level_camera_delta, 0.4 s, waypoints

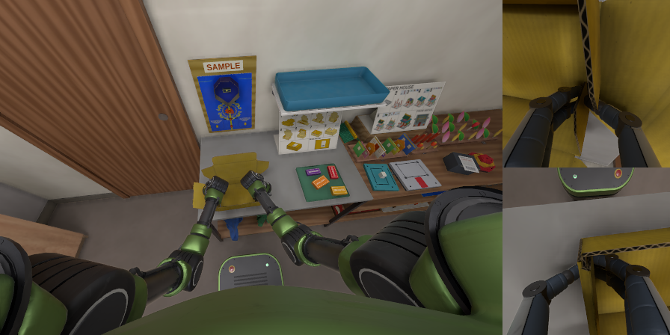R 59 923 382, -3 100 -1, -99 -3 -13, 8, tips 0 -9 140, 12 16 146, -12 16 145. L -192 914 409, 13 94 31, -98 17 -9, 0, tips 0 4 143, 12 -13 148, -12 -11 146. Base. Head -6 57. Camera 1725, 0 84 54, 100 0 0

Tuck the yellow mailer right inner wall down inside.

R498501501500500500492t500517492i500479490m500483492 L506467501487500497512t500510501i500494499m500494500 B500500500 E501500
